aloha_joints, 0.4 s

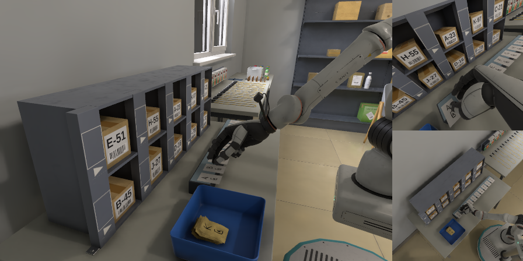R joints -29 -2 138 67 -14 22, 559 270 107, 33 68 -66, 79 -58 -20, 15, tips 22 48 177, 33 85 178, 9 85 177, -14 57 94, -31 56 84. Torso joints 378. Base. Camera 248 925 485, 48 -80 -36, -85 -52 1
[-0.505, -0.029, 2.413, 1.176, -0.251, 0.381, 0.11, 0.022, 0.048, 0.177, 0.033, 0.085, 0.178, 0.009, 0.085, 0.177, -0.014, 0.057, 0.094, -0.031, 0.056, 0.084, 0.378, 0.000, 0.000, 0.000]

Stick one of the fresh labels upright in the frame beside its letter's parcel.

[-0.336, -0.062, 2.448, 1.038, -0.123, 0.644, 0.11, 0.022, 0.048, 0.177, 0.034, 0.085, 0.178, 0.009, 0.084, 0.177, -0.014, 0.057, 0.094, -0.030, 0.056, 0.084, 0.378, 0.000, 0.000, 0.000]
